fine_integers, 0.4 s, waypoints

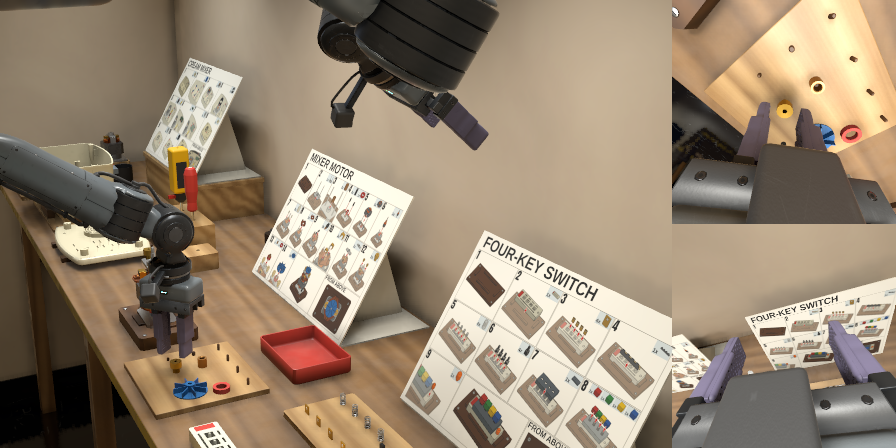R 471 -281 476, 74 -16 -65, -28 -95 -9, 94. L 293 160 56, -1 0 -100, 45 -89 0, 31. Base. Camera -417 -1061 720, 63 72 -31, 75 -66 0
47090,-28126,47609,27865,-4665,12920,9400,29301,16023,5560,-30553,-7281,85,3120,0,0,0

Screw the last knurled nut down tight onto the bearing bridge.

47107,-28110,47631,27873,-4666,12925,9400,29234,15786,5320,-30266,-8255,-14,3120,4,2,2
